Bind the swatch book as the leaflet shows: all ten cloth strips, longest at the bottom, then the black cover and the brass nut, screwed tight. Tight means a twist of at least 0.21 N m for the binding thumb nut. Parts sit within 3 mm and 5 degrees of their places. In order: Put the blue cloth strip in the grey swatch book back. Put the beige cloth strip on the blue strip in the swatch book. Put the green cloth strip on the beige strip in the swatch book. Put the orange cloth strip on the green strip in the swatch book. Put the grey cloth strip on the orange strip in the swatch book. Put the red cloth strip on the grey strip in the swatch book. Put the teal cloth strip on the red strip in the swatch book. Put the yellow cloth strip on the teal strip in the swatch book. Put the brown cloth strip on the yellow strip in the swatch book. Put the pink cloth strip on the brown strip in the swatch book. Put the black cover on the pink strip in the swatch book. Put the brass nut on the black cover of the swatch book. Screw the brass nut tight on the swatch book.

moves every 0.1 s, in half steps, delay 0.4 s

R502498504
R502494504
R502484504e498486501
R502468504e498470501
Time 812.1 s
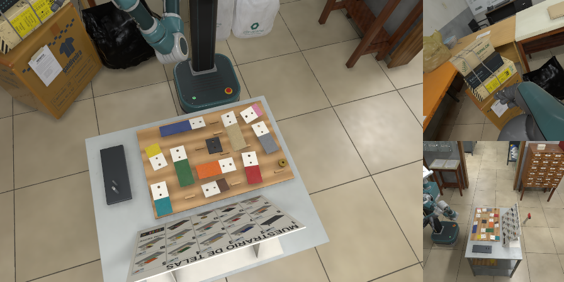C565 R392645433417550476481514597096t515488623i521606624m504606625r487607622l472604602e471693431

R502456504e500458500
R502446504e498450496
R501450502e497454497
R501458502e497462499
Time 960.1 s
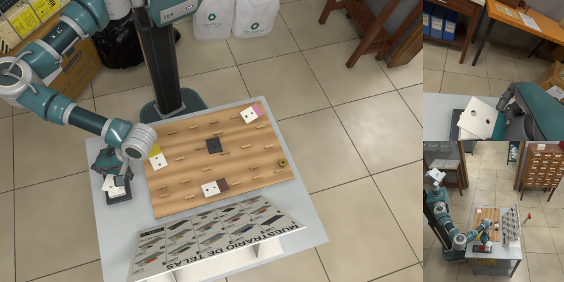C565 R431711320501599485401503510028t517518607i516577608m506545563r490543556l478542551e386643357

R495512504501482502500
hold
hold
hold
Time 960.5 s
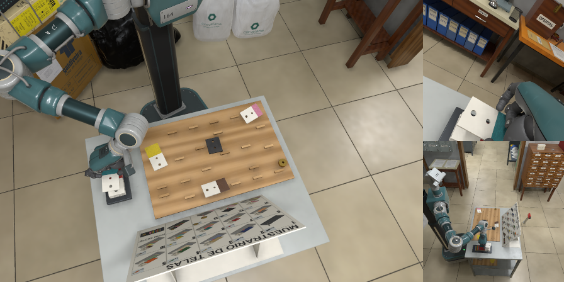C565 R427715321501599488403498476028t517518607i516577608m506545563r490543556l478542551e380643362

R498504505497500497500
R497510508
R497512508498500496500
R500512504
hold
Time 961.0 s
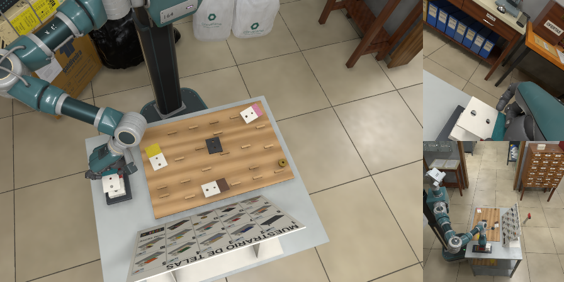C565 R427715321502599488403499474028t517518607i516577608m506545563r490543556l478542551e379643363

hold
hold
R503500503
R503504503
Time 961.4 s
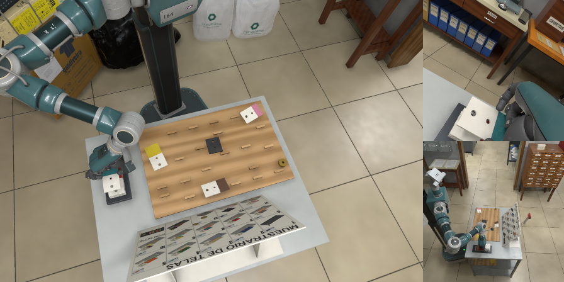C565 R427718322504599487403500474028t517518607i516577608m506545563r490543556l478542551e378644363

hold
R501504502
R501504502
R499504503
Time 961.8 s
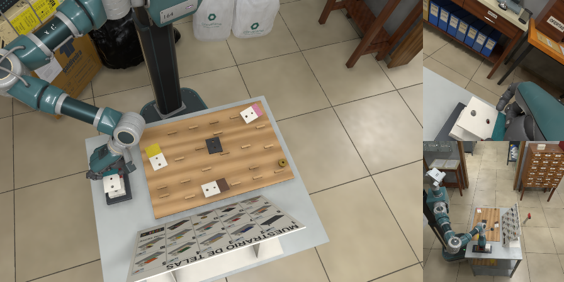C565 R427718322504599487403500474028t517518607i516577608m506545563r490543556l478542551e379644363

hold
hold
hold
R501504502
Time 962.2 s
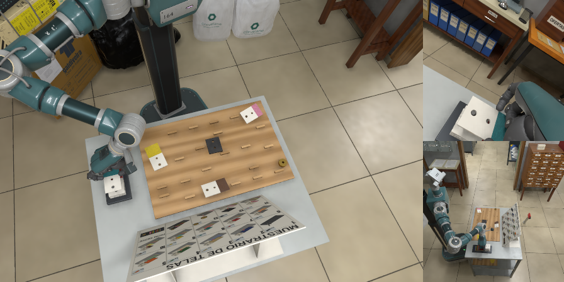C565 R427720322504599487403500474028t517518607i516577608m506545563r490543556l478542551e379644363

R501508502
R502508504
R502506504
R501504502
R501504502
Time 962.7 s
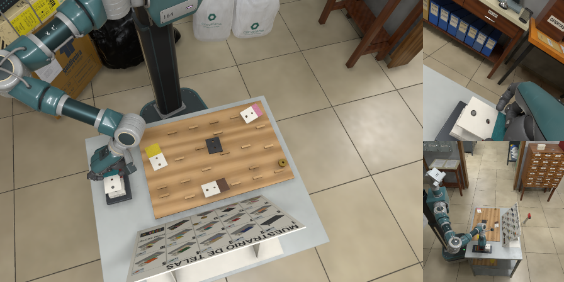C565 R427721322504599487403500474028t517518607i516577608m506545563r490543556l478542551e379645363

R501504502
R502506504
R502510504
R501516502
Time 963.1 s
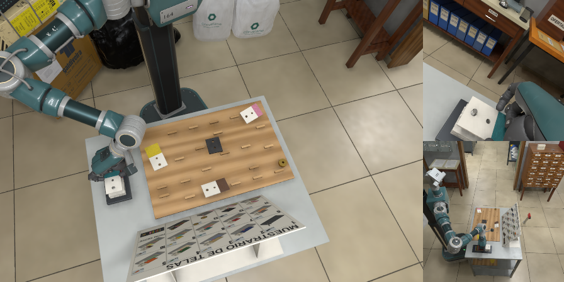C565 R427722322504599487403500474028t517518607i516577608m506545563r490543556l478542551e380645362

R501520502
R501518502
R500510504
R500502504
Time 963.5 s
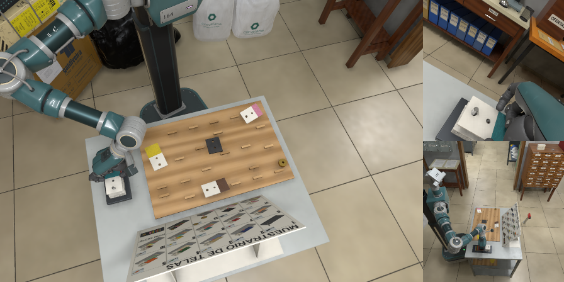C565 R427724322504599487403500474028t517518607i516577608m506545563r490543556l478542551e380646362

hold
Rt499511497
Rt499508497i501491497
R501498502t500503499i501497499
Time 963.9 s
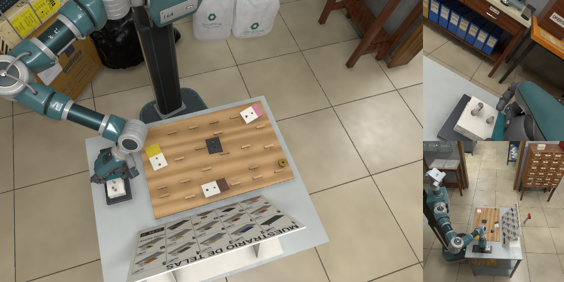C565 R427728322504599487403500474028t517518607i516577608m506545563r490543556l478542551e381647361

R501496502t500499500i500501500
R501492502t500498500
R501486502t499498501i499502501
R502464504498500501500t499495504i499504504m500499504r500499502l500499501
R505442506494498501500m500498507r500500504l501498505e490478507
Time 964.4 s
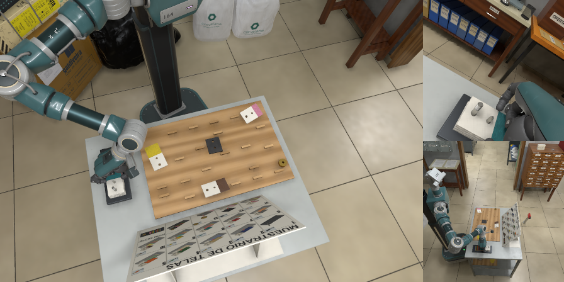C565 R427727322504599487403500474028t516518607i517577608m506545563r490543556l478542551e381647361

R522430519486494502500m500498507r500499503l500499503e493478503
R542434536477490504500m500500506r500498506l501498503e506494495
R565458552477488504500m500501505l501498503e529504476
R583484561486488502500r500500503e556514459
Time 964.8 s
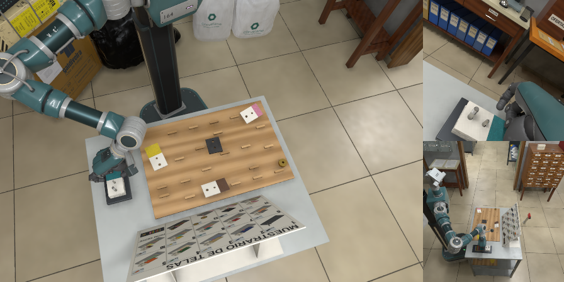C565 R428718323504599484404499473035t515513611i515582612m506543568r490543559l478540554e379644362

R590502563503488501500r500500502e571514453
R588516559519486503500r500500502l500500501e583500451
R572540547532486508500l500500501e583486456
R552562533537488510500e577484465
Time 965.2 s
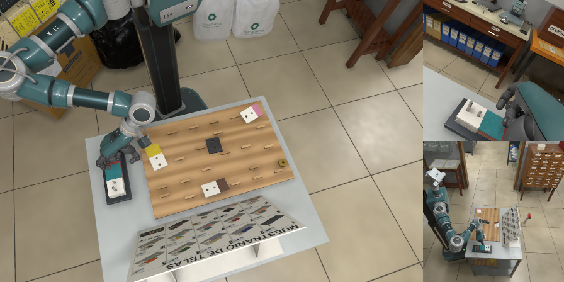C565 R440710332503596472406493466035t515512611i515582612m506544574r490541564l479538557e386644357

R529568520527492507500l500501501e554500480
R511558510515496504500e531512490
R502534505l500501501e512510497
Re500504500
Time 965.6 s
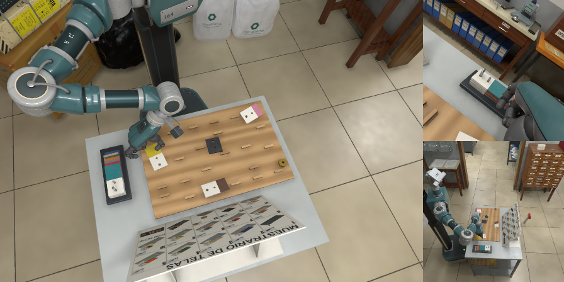C565 R456719342501600492410497456036t515512611i515582612m506544574r490541565l479538558e404643348

hold
hold
R504518509502500499500
R505536515503498501500
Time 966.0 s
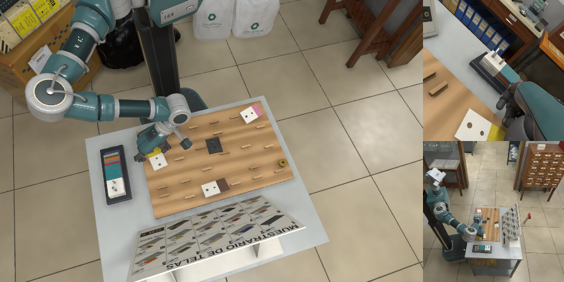C565 R457727344499600499411498454036t515512611i515582612m506544574r490541566l478539559e409645346

R504538514
R503528507500500500500
R500516504
hold
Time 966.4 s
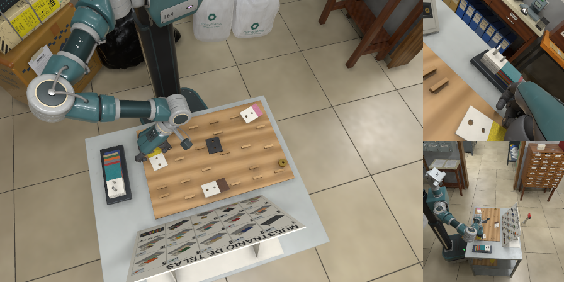C565 R458731345499600500411499454036t515512611i515582612m506544574r490541566l478539559e410647346

R499502503
hold
Rt500503497i500497496
R499504503t501505496i501495496
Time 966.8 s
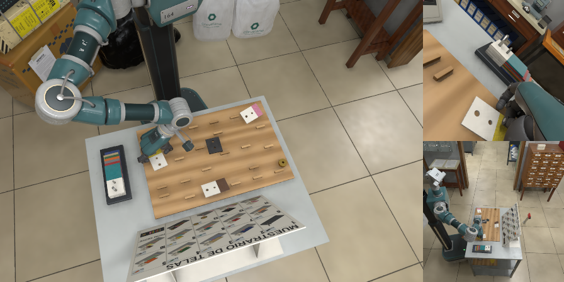C565 R458735346499600500411499454035t515513611i515582612m506544574r490541566l478539559e412649346

R501506502i501495497
R501502502t501504498i501496499
Rt501504500i500501500
Rt500503499i500497499
Rt499504499i500495499m500500497r500500498l501500498
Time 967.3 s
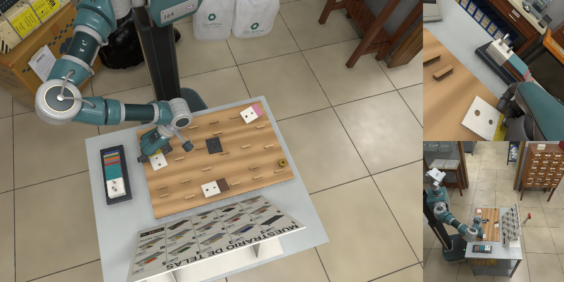C565 R458736346499600500411499454029t516517607i516577608m506544574r490541566l478539559e412650346

R501494502r500500497
R501486502t500504499i501494498m500500497r500500497l501500497
R501476502t500505499i501493498m500500497r500500497
R501470502m500500497r500500497l500500498
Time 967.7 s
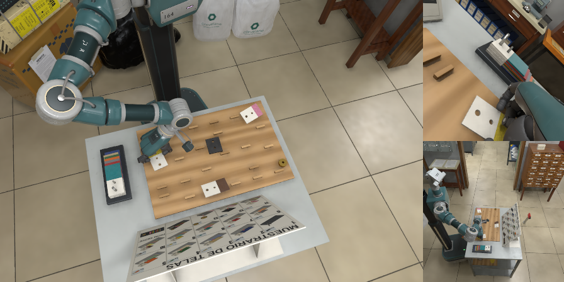C565 R458736346499600500411499454028t516518607i516577608m506544573r490541565l479539559e412650346

R502470504m500500497r500500497l500500498
R502474504
R501484502m500500497r500501497l500501498
hold
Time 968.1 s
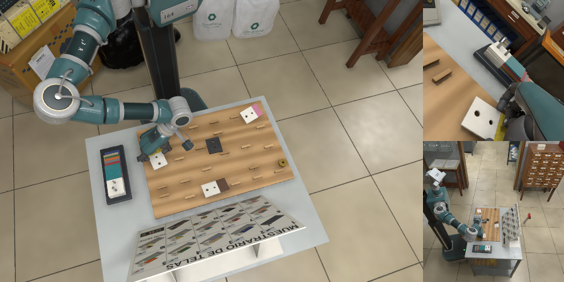C565 R458731346499600500411499454028t516518607i516577608m506544568r490541561l479539555e411648346

Rm500500497r500501498l500501498
hold
Rm500501498r499501498l500501498
hold
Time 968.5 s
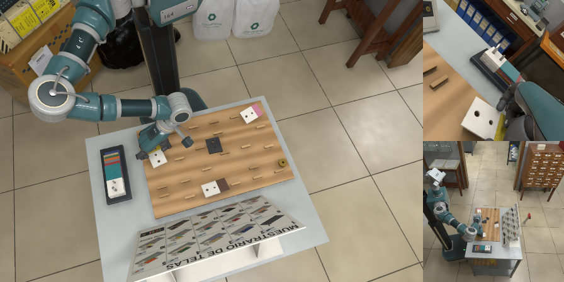C565 R458728346499600500411499454028t516518607i516577608m506544565r490541558l479540553e410646346

R501484502t500509498i501490497
R501460502t501511497i502489496r500501500
R493438499490502498500t500511497i502488496
R481428491475506494500e467456509
R463438477468510492500e457456517
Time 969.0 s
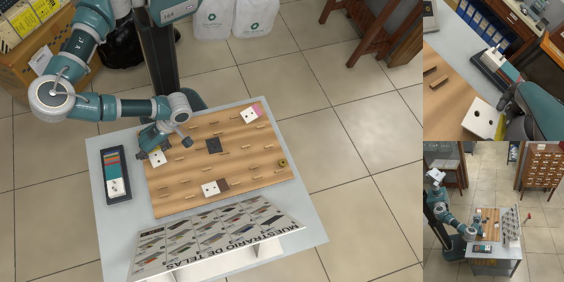C565 R458727346499600500411499454028t516518607i516577608m506545563r490542556l478541551e409646346

R442464460467512495500e441476525
R428486447477514497500e428494535
R423496442494514501500e428498539
R424502440512514503500e430504540
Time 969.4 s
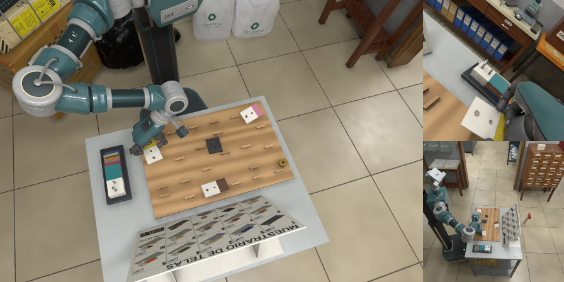C565 R454713342502599485409496458028t517518607i516577608m506545563r490543556l478541551e403638348

R429506440525514502500e444502536
R440516450527512501500
R458524466518508501500
R477524482509504500500
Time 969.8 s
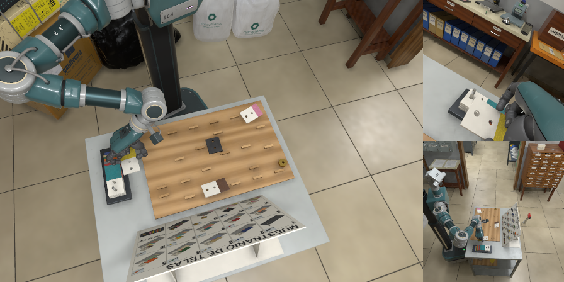C565 R438712329501598480405494468028t516518607i516577608m506545563r490543556l478541551e387637356

hold
hold
hold
hold
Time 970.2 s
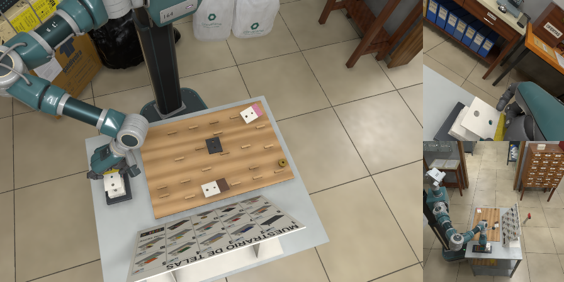C565 R428717321500600494404499473028t516518607i516577608m506545563r490543556l478541551e383638359

R500504504497500497500
R501510506496500495500
hold
hold
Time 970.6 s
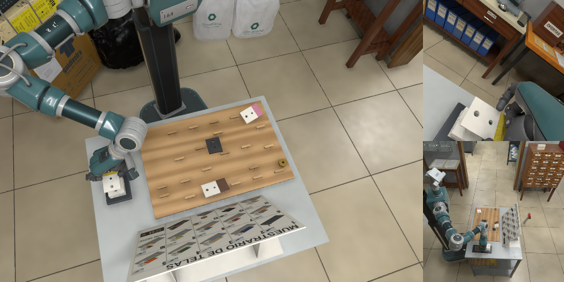C565 R427717321500600494404499473028t516518607i516577608m506545563r490543556l478541551e383638359

hold
R501500502
R500502500
R501504502
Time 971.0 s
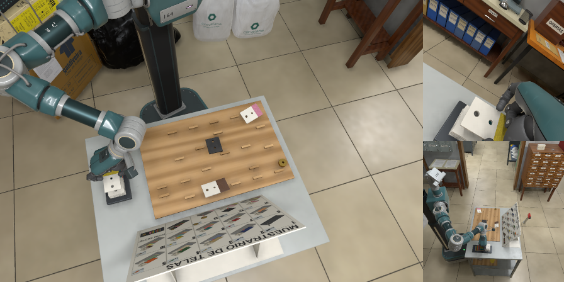C565 R428719322502600493404500474028t516518607i516577608m506545563r490543556l478541551e382638360

R501504502
R501504502
R502504504
R502502504
hold
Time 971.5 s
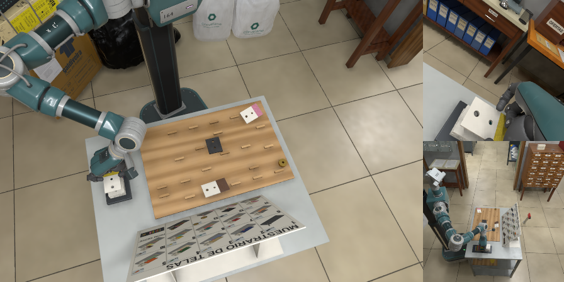C565 R427720321502600492404500474028t516518607i516577608m506545563r490543556l478541551e383638360

hold
R501502502
R501506502
R501508502
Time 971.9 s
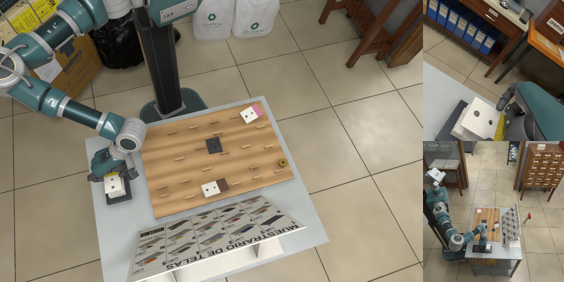C565 R428720321502600492404500474028t516518607i516577608m506545563r490543556l478541551e383639359

R499506503
R499504503
R501504502
R501504502
R501506502
